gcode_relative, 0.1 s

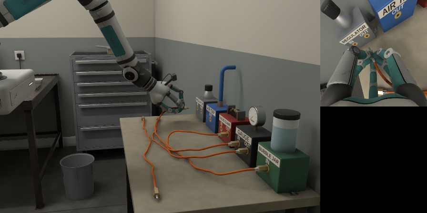R 713 253 63, 77 -3 -64, -64 -6 -77, 8, tips 0 -16 142, 12 -5 144, 7 8 143, -7 8 144, -12 -5 143. Base. Camera 410 -897 384, 18 95 -26, 98 -19 0

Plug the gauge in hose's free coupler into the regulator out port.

G91 G1 X8.6 Y-1.1 Z-5.2 A0.8 B-1.3 C-0.7 S0.0
